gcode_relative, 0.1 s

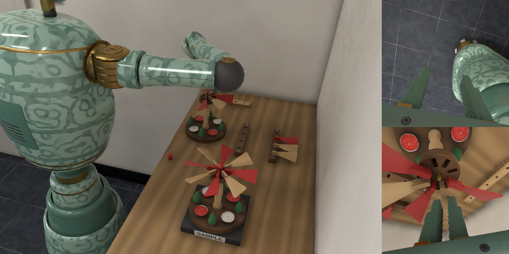R 460 -339 994, 38 -17 -91, 44 90 1, 9. L 125 379 799, 0 0 -100, 33 -95 0, 44. Base. Camera -535 -897 1631, 67 45 -59, 55 -83 0

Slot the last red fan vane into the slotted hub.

T1 G91 G1 X2.6 Y-14.8 Z7.0 A0.3 B0.5 C-2.2 S9.7
